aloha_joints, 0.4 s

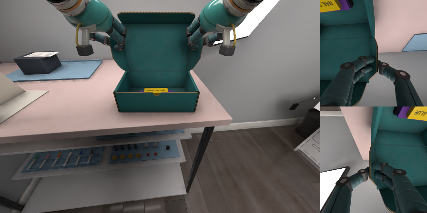R joints 72 53 -66 113 28 -68 -16, 586 -109 974, 79 15 -60, -19 98 0, 0, tips 0 -10 143, 12 4 145, -12 7 145. L joints 52 41 -38 114 20 -80 -38, 584 131 974, 79 -10 -60, 13 99 1, 0, tips 0 9 144, 12 -5 145, -12 -9 145. Torso joints 481. Base. Head 0 38. Camera 194 0 1048, 79 0 -62, 0 -100 0
[0.908, 0.715, -0.667, 1.985, 0.355, -1.395, -0.661, 0.00, 0.000, 0.009, 0.144, 0.012, -0.005, 0.145, -0.012, -0.009, 0.145, 1.263, 0.930, -1.153, 1.974, 0.493, -1.183, -0.280, 0.00, 0.000, -0.010, 0.143, 0.012, 0.004, 0.145, -0.012, 0.007, 0.145, 0.481, 0.000, 0.000, 0.000, 0.001, 0.664]

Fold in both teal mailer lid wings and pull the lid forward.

[0.921, 0.526, -0.799, 1.975, -0.043, -1.655, -0.396, 0.00, 0.000, -0.009, 0.135, 0.012, 0.010, 0.137, -0.012, 0.004, 0.140, 1.244, 0.707, -1.201, 1.965, 0.208, -1.577, -0.003, 0.00, 0.000, 0.007, 0.135, 0.012, -0.010, 0.137, -0.012, -0.004, 0.140, 0.481, 0.000, 0.000, 0.000, 0.001, 0.664]
